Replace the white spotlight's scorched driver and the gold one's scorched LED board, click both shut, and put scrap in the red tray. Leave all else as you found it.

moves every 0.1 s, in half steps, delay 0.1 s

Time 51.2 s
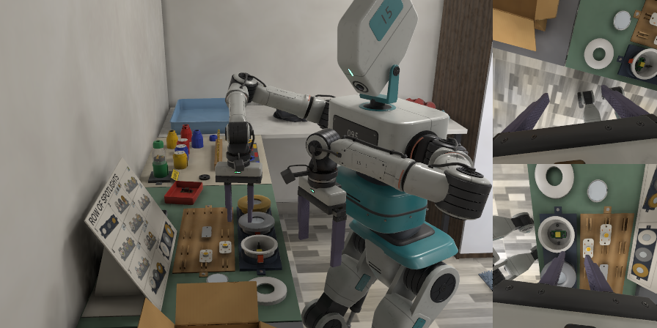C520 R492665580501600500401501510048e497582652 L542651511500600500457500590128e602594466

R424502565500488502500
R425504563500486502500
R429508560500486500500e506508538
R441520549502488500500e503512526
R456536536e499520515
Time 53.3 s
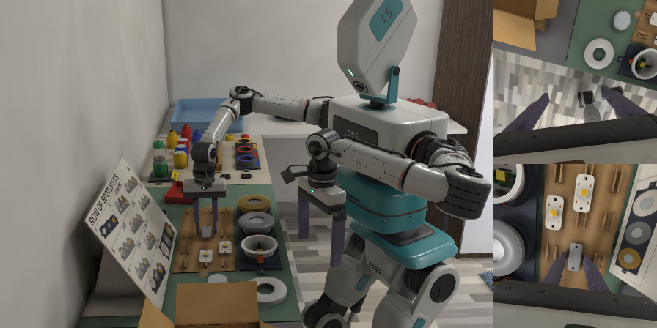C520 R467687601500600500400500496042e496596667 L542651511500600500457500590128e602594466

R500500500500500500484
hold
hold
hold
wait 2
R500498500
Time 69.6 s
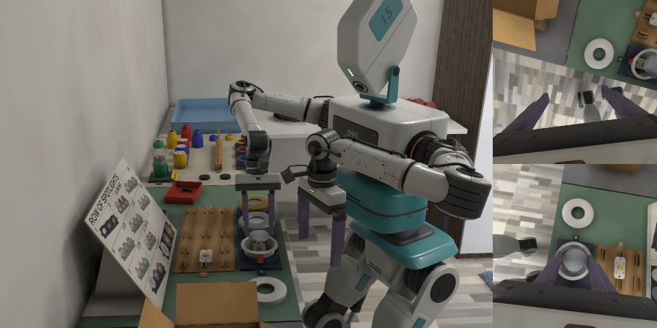C520 R508671565502593463400500496058e496591662 L542651511500600500457500590128e602594466

Re500496500
R500500500
hold
hold
hold
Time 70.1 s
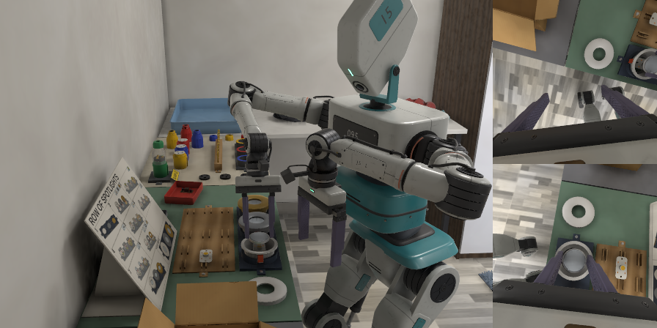C520 R508672565502593463400500496058e496591662 L542651511500600500457500590128e602594466

R500512500
R500522500
R500522500
R500516500
R500514500
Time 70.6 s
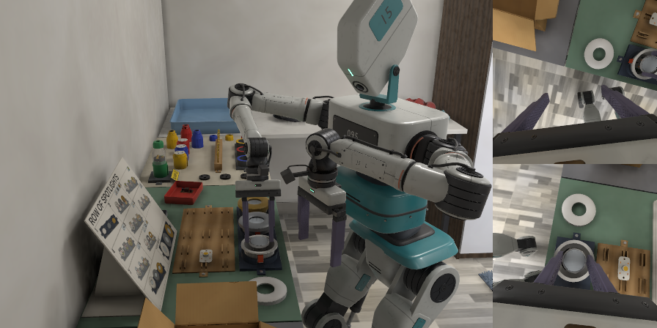C520 R508676565502593463400500496058e495593662 L542651511500600500457500590128e602594466

R500512500
hold
hold
hold
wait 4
R502500500500500500510 L511500492
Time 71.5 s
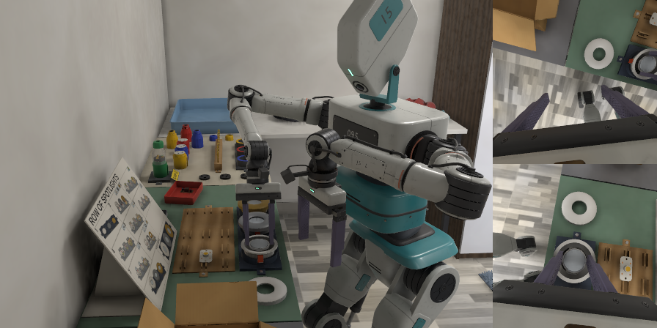C520 R508678565502593463400500496058e495594661 L542651511500600500457500590128e602594466

R502498500500500500503 L525500481
R502482500 L541500469
R501462496 L553500458
R500448482e503470487 L558500455
R502446463504500501500e502462459 L555500458
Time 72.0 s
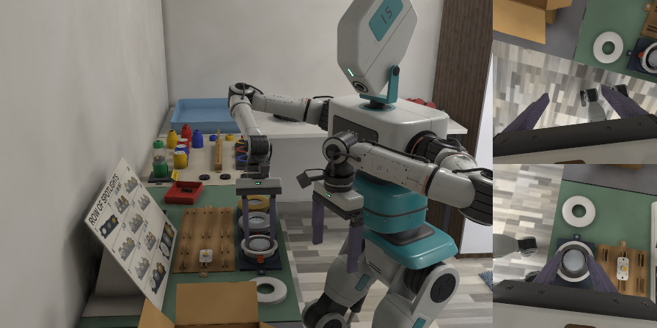C520 R509672564502593463400500496061e495592662 L552651503500600500457500590128e613596463

R502462440516500501500 L541500469
R503484424527500501540 L526500478
R506498411529500500540
R507502407527500503540 L504500497
R507506407527500503540
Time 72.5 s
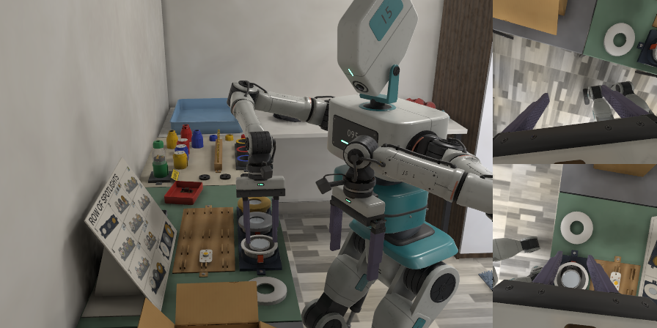C520 R510666545501598481400501496071e497585635 L560651497500600500457500590128e625598462

R506510411527500503540
R506526429519500502527
R504544450511500502500
R498558472
R497564486
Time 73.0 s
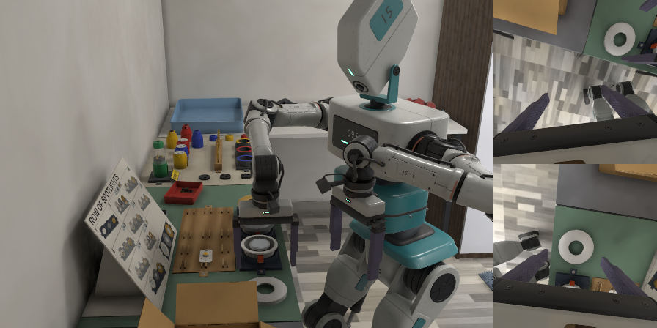C520 R512673527501600500400501496128e510592602 L560651497500600500457500590128e625598462

R497558496
R498544498
R498524500
hold
hold
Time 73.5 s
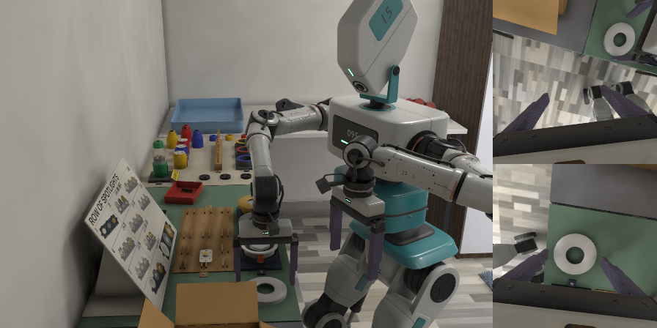C520 R511684526500600500400500496128e511599599 L560651497500600500457500590128e625598462

R500500500
hold
R500510500
R500522500
R500526498
R500524498
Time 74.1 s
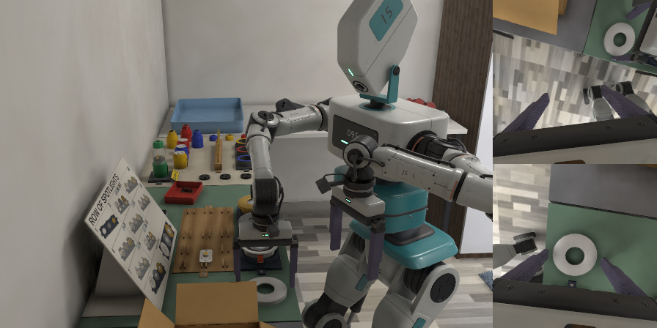C520 R511687526500600500400500496128e511601599 L560651497500600500457500590128e625598462

R500516500
hold
hold
R500498500502502502460
R500498500502502502460
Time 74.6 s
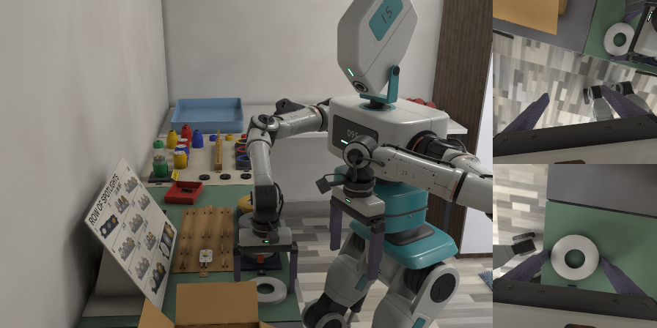C520 R511690526500600500400500496128e512603598 L560651497500600500457500590128e625598462

R500500500500500500460
hold
R500500500500500500460
R500500500500500500490
R500498500500500500490
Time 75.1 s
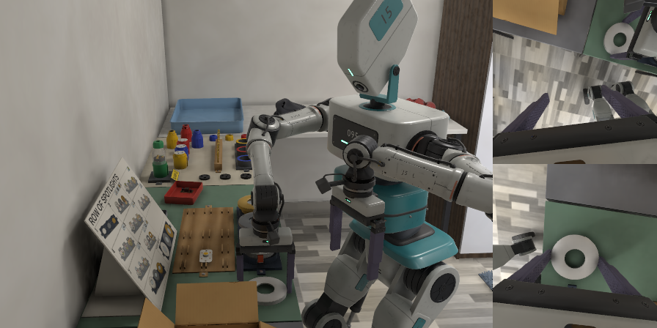C520 R511690526500600500400500497113e512603598 L560651497500600500457500590128e625598462

R500484500500500500490
R500466500
R500442500
R500424502
R500418512
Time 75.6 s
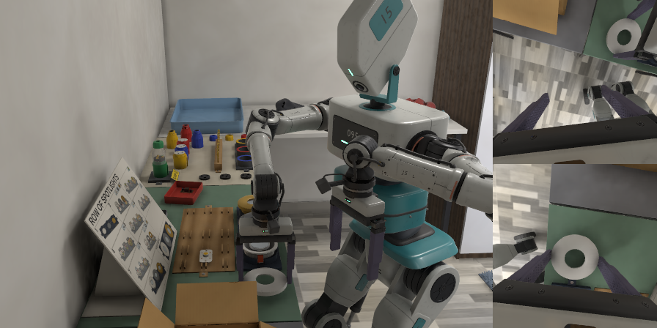C520 R511680525500600500400500497113e512599599 L560651497500600500457500590128e625598462

R499424527
R496446558e471452557
R495472585e459460580
R494490599e458472591 L500500500
R493498604e464478591
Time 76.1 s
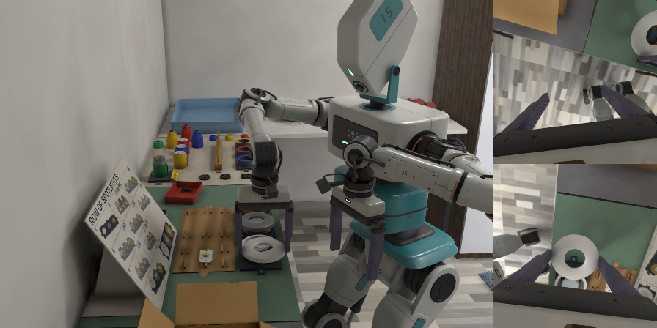C520 R510666540499600499400499496113e505586611 L560651497500600500457500590128e625598462

R493502602e470484592
R494508597e477490586
R496526578
R497542554
R498544529
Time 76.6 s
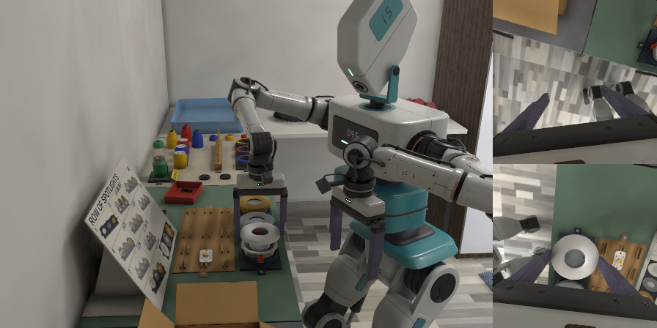C520 R509669564500600500400500497113e498582635 L560651497500600500457500590128e625598462

R499538513
R499522504
hold
hold
R502506500
R500514498
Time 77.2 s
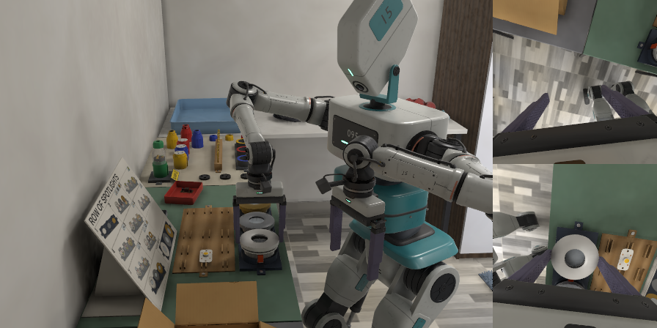C520 R508676567500600500400500497113e496586637 L560651497500600500457500590128e625598462

R500516500
R500512500
R500512500
R500516500
R500522500
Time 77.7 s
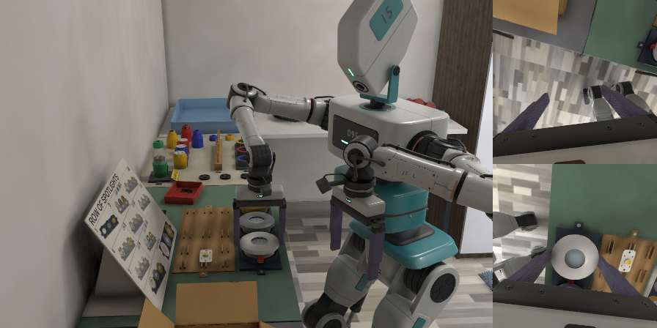C520 R508678567500600500400500497113e496587637 L560651497500600500457500590128e625598462

R500526500
R500532500
R500536500
hold
hold
hold
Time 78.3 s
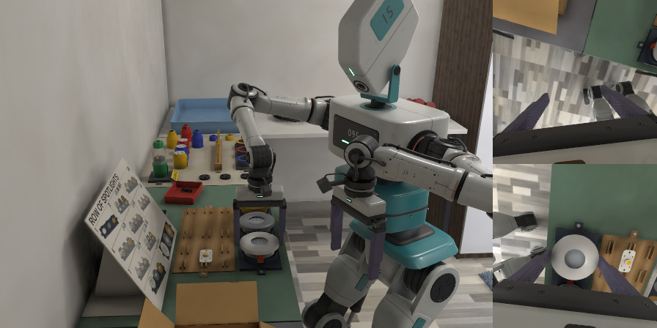C520 R508678567499600500400499497113e496588637 L560651497500600500457500590128e625598462

R500538502500500498500
R500544502
hold
hold
hold
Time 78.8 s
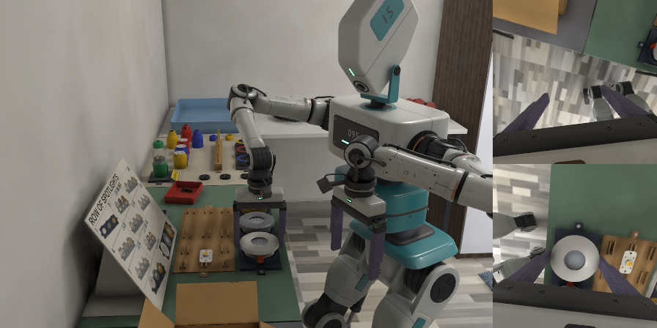C520 R508680566499600499400499497113e496589637 L560651497500600500457500590128e625598462

R500526502
R500516502
R500508502
R500502502502498498515
hold
R502502502
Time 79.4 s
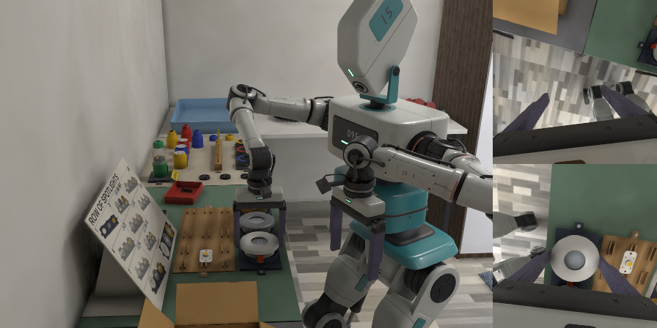C520 R508680567500600500400500496113e496588637 L560651497500600500457500590128e625598462

hold
R500500500
hold
R500498500
R500486500
R500472500
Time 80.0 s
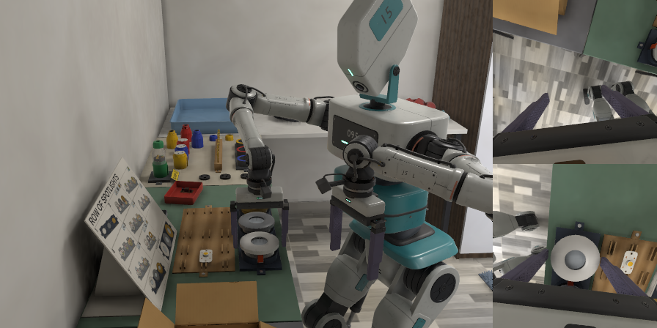C520 R509679567500600500400500496128e496589637 L560651497500600500457500590128e625598462

R500468500
R500472500
R500484500
hold
hold
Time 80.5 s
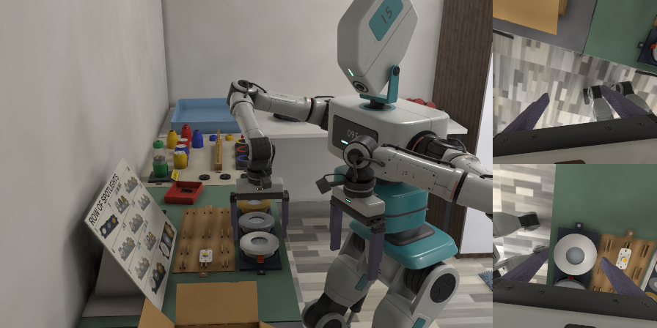C520 R509673567500600500400500496128e496585638 L560651497500600500457500590128e625598462

R500500500500500500460
R500500500500500500460
R500500500500502500460
hold
R500500500500500500460
R500502500500498500470
hold
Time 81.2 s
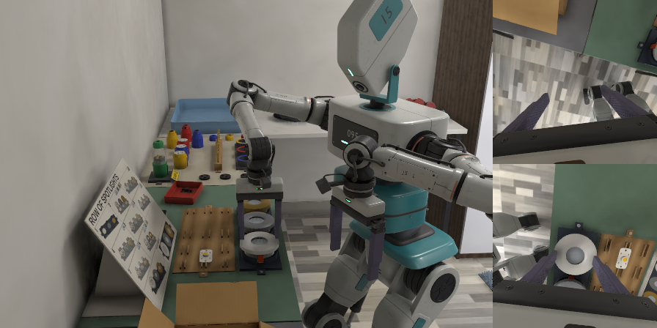C520 R509673567500600500400500496088e496585638 L560651497500600500457500590128e625598462

hold
R500500500
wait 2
R500508500e502496498
R500516500
R500518500
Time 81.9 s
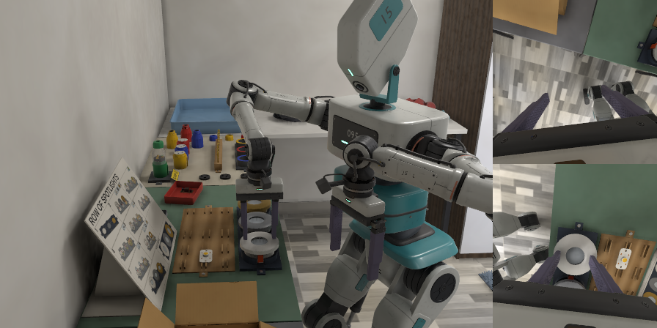C520 R509673567500600500400500496070e497585638 L560651497500600500457500590128e625598462

R500518500
R500522500
R500530500
R500536500
R500542500
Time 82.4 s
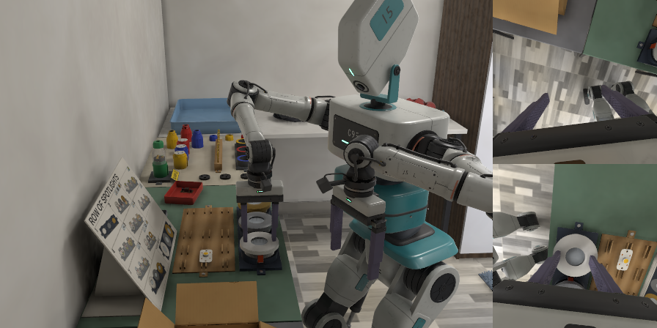C520 R508675567500600500400500496070e496586637 L560651497500600500457500590128e625598462

hold
hold
hold
R500522500
R498500502
R499468516
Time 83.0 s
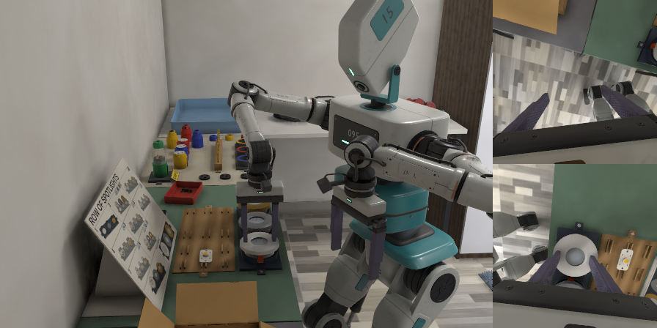C520 R509675567500600500400500496070e496586637 L560651497500600500457500590128e625598462

R499440535
R497446564
R496470589
R495488603500502500500e510490606
R496496609500502500540e517498611
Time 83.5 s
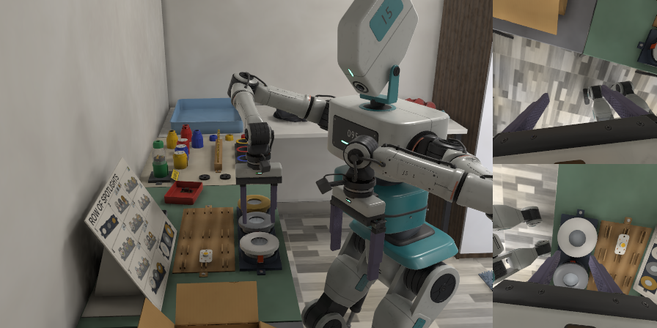C520 R508665580500600500400500496070e497581653 L560651497500600500457500590128e625598462

R496500609502500500540e523508610
R496502609502500500540
R497502611502500500540
R496500609502500500536
R496504607
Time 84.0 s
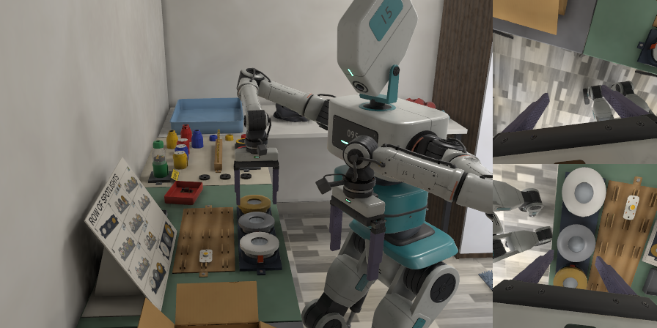C520 R507664609500600499400500497111e505585684 L560651497500600500457500590128e625598462

R494508599
R496526578
R497542556
R498546531
R499538513
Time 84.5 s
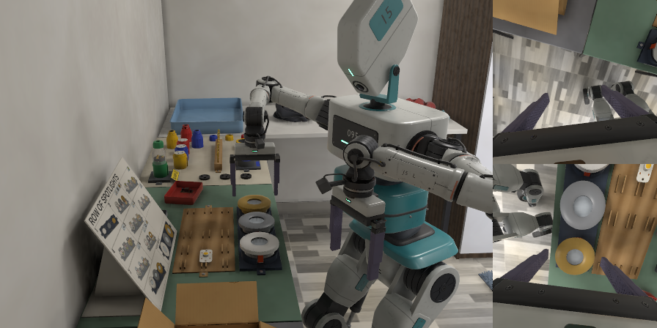C520 R506670633500600499400500497127e520597707 L560651497500600500457500590128e625598462

R499522504
hold
hold
R500500500
R500502500
R500508498
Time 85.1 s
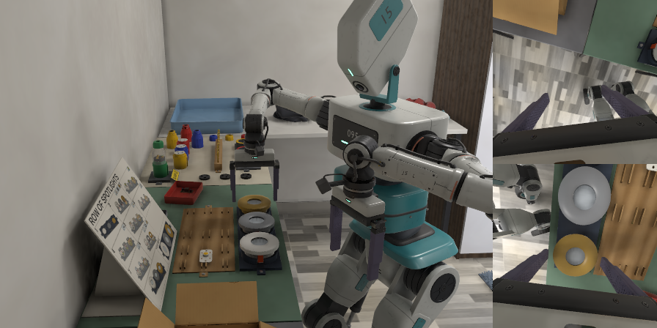C520 R506675634500600500400500496127e521599708 L560651497500600500457500590128e625598462

R498514498
R498516500
R500514500
R500510500
hold
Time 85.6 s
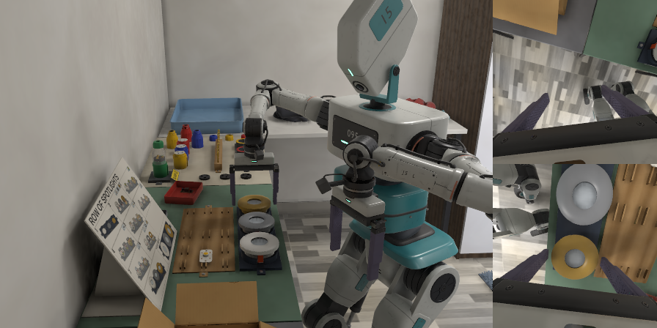C520 R506678634500600500400500497127e520599707 L560651497500600500457500590128e625598462

hold
R500498500500498500460
R500498500500498500460
R500500500500500500460
hold
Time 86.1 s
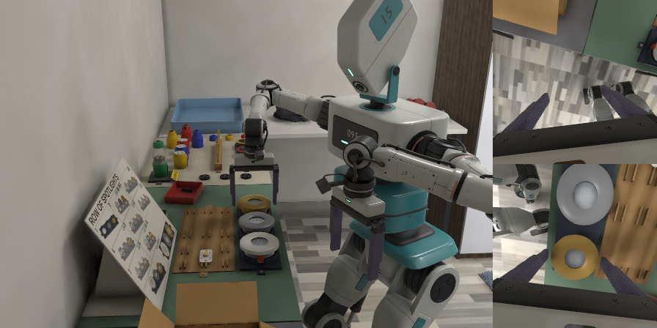C520 R506678634500600500400500496117e520599707 L560651497500600500457500590128e625598462

R500500500500500500490
R500500500500500500490e500490498
R500500500500500500490e500492500
R500498500499500496500
R500494500500500492500
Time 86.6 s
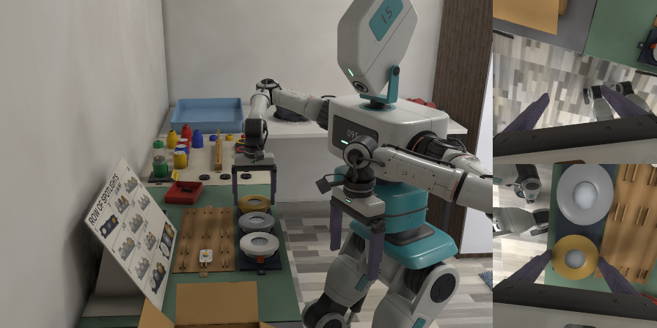C520 R506678634500600500400500496113e520598707 L560651497500600500457500590128e625598462

R500490500
R500488500
R500484500498500502500
R500478500500500508500
R500474500
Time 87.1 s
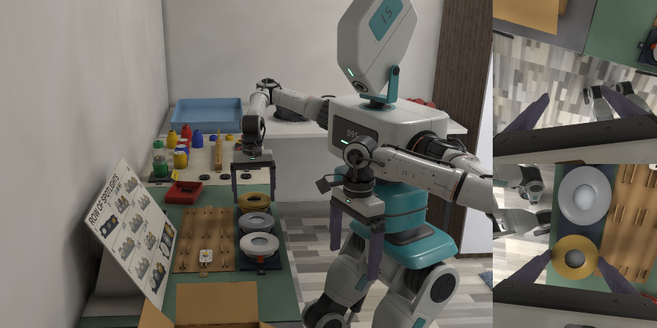C520 R506675634502600500400502496113e520598707 L560651497500600500457500590128e625598462

R500476500
R500486500
hold
hold
R497482507
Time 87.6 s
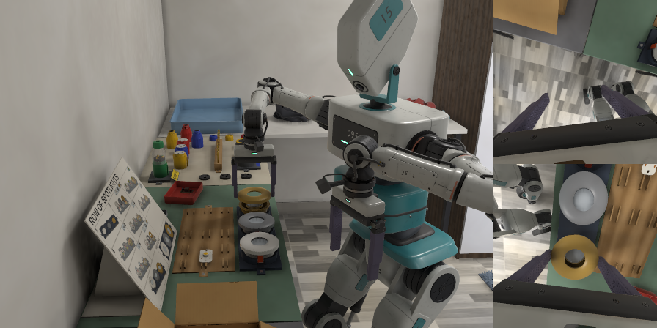C520 R506671634500600500400500496113e521597707 L560651497500600500457500590128e625598462

R493468518
R482474549
R469488578
R460498594500502500500
R459500598
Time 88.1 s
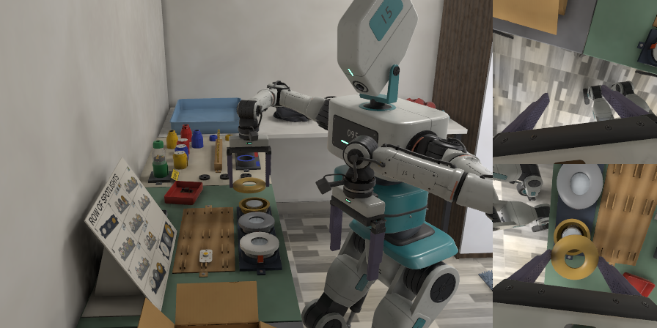C520 R501666647500600499400500496113e529602714 L560651497500600500457500590128e625598462

R459506598
R462514594e549538518
R470532572e533532510
R481550545e524518507
R490564522e515506505
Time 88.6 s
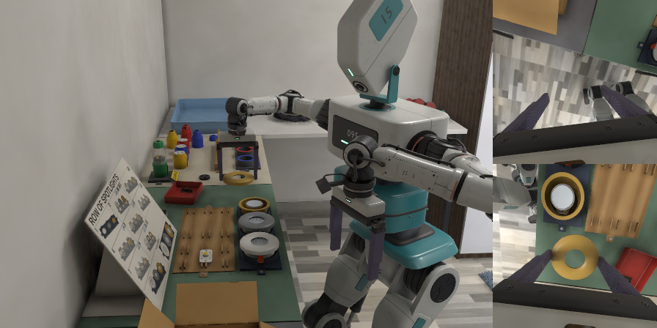C520 R491671669501600499400501496113e544613721 L560651497500600500457500590128e625598462

R498570509
R498566500
R498556500
R500540500
R500524500
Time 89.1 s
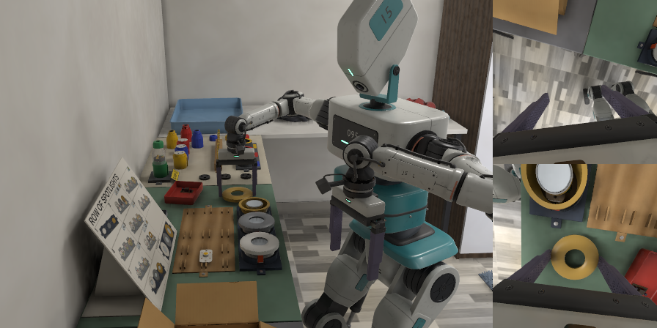C520 R491688671500600500400500496113e545613722 L560651497500600500457500590128e625598462

R500510498
R500502498
hold
hold
R500500500500500500515
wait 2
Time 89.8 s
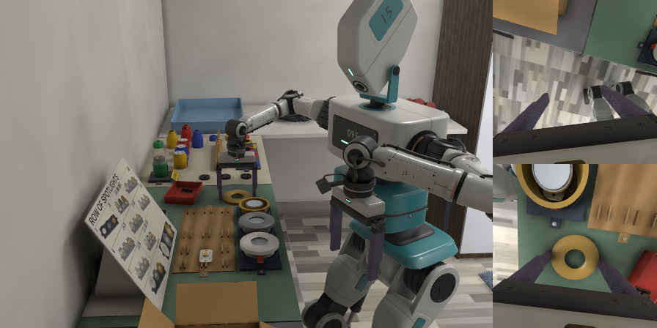C520 R491690671500600500400500496113e545612722 L560651497500600500457500590128e625598462

hold
R500492500
R500474500
R500452500
R500432500
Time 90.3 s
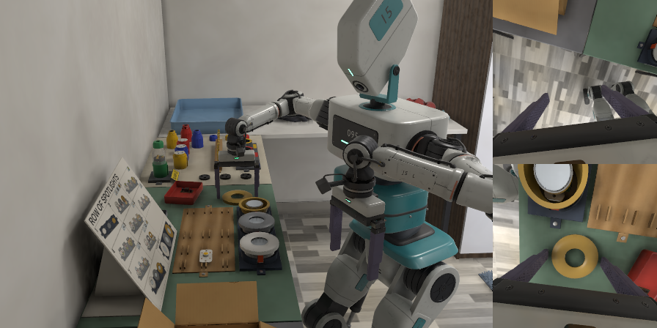C520 R490687671500600500400500496128e546613722 L560651497500600500457500590128e625598462

R503422493
R508422482
R516438460492500500500
R527464431479500498500
R535482411471500498460
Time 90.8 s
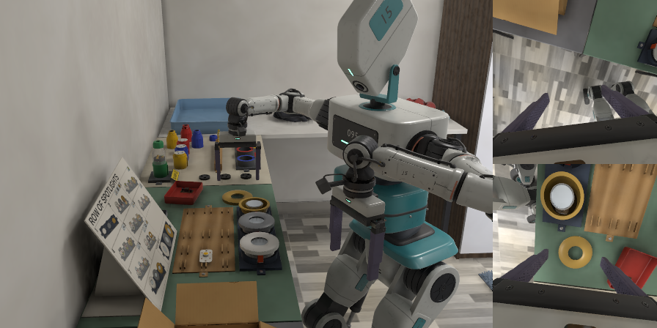C520 R492668667500600497400500496128e545612721 L560651497500600500457500590128e625598462

R539492402469498498460
R539498402469500498460e504510501
R538500406469500498460
R530510420473500499469
R522528440482500500500
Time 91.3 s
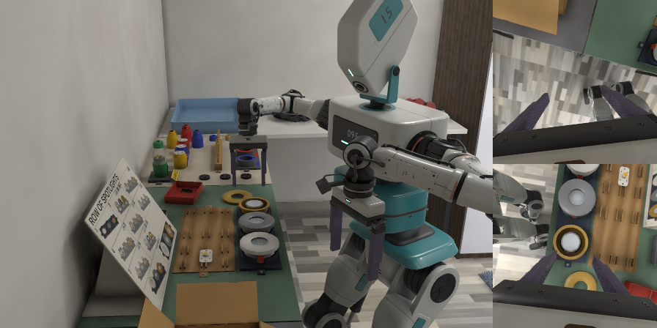C520 R502666642501596471400500496088e545613722 L560651497500600500457500590128e625598462

R515538462490500500500
R507538482
R503528495
R500512500
hold
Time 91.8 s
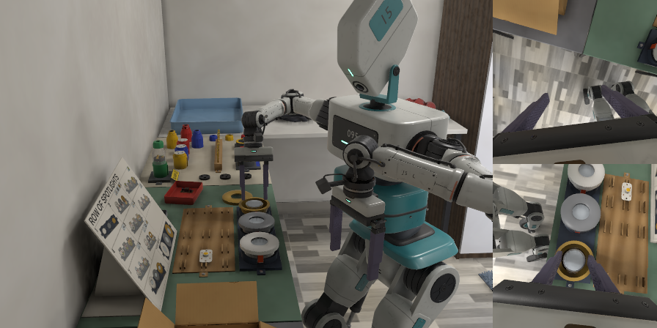C520 R506674632501593463400500496063e545612721 L560651497500600500457500590128e625598462

hold
hold
R498508500
R498516500
R500518500
R500514500
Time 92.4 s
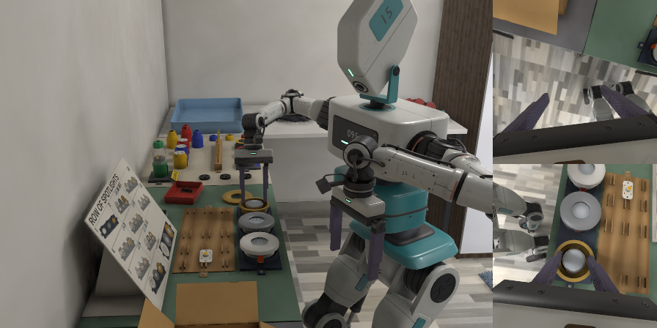C520 R506676632501593463400500496063e545612721 L560651497500600500457500590128e625598462

R500506500500500498500
R500502500
hold
R500500500500500500490
hold
hold
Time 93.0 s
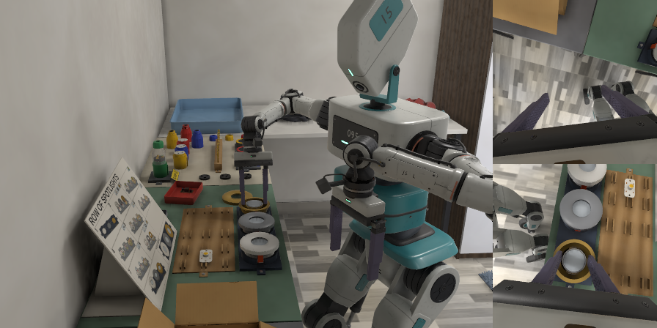C520 R506678632502593462400500496063e544612721 L560651497500600500457500590128e625598462

hold
hold
hold
R500498500
R500482500
R498462498
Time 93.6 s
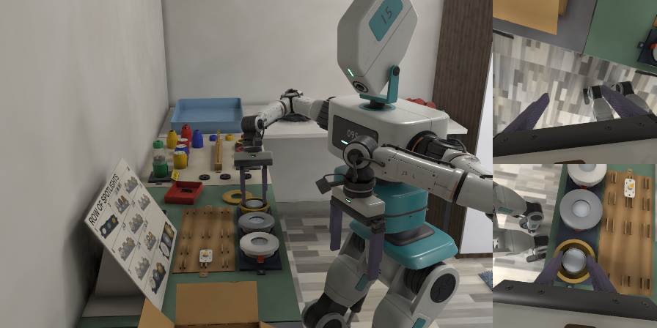C520 R506677633502593462400500496058e544612721 L560651497500600500457500590128e625598462

R489442494
R473432489
R444450477
R417476466
R404494459
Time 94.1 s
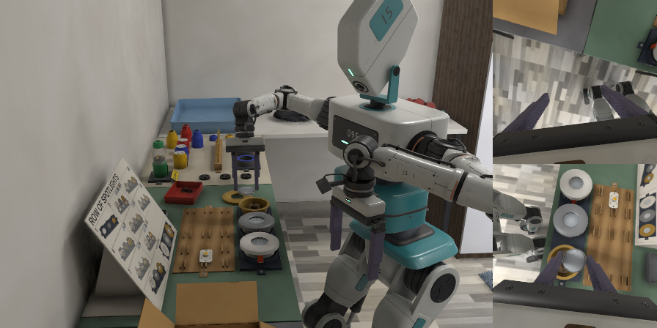C520 R497663629502593463400501496058e537607719 L560651497500600500457500590128e625598462

R406504460e431454451
R424524469e446462456
R445544479e462480467
R471562488e478504482
R489570496e488510490
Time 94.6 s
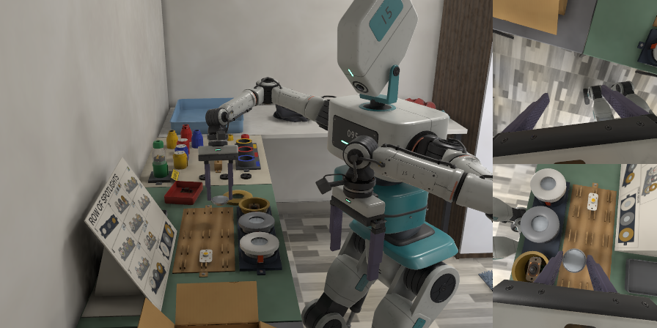C520 R477670620502593463400501496058e519597706 L560651497500600500457500590128e625598462

R498566500
R500558502
R502542502
R500526502
hold
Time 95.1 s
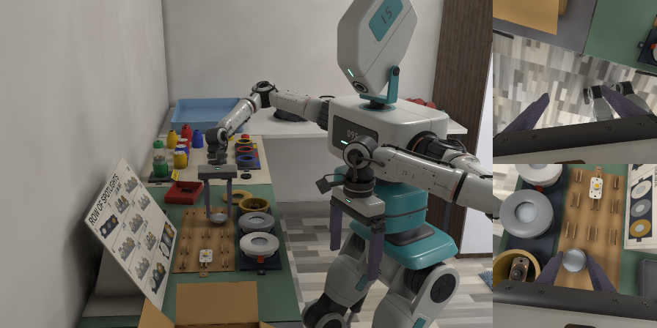C520 R476684620502593462400500496058e517600704 L560651497500600500457500590128e625598462

R500502500
hold
hold
R500500500500500500516
hold
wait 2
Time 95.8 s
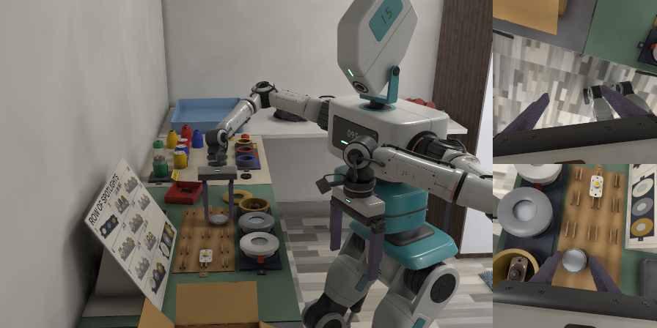C520 R476685620502593462400500496074e516600704 L560651497500600500457500590128e625598462

R500490500
R500472500
R502450500
R504430501
R516426507504500501500
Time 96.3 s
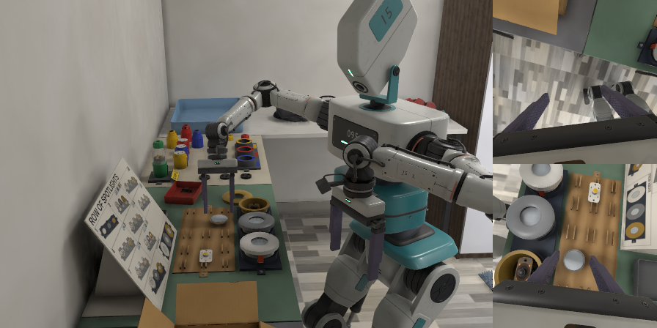C520 R476677620502593462400500496074e518599705 L560651497500600500457500590128e625598462

R536442517513500501500
R559466529522500499500
R578488539531500500500
R586502541535500501460
R582506540537500501460
